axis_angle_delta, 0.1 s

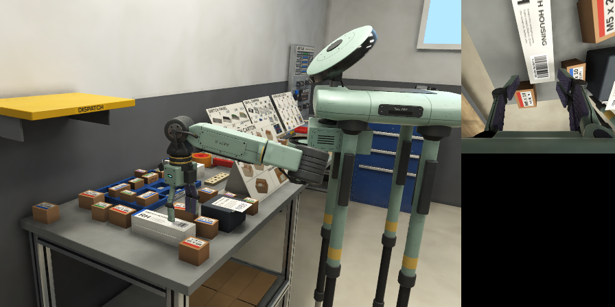R 575 361 104, -3 2 -100, -45 -89 0, 69. Base. Camera 265 1305 553, 17 -95 -26, -98 -19 4

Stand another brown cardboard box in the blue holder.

position: -3.4 4.1 -0.2; rotation: -0.13 -0.21 0.97 6.1
base: 0.0 0.0 0.0
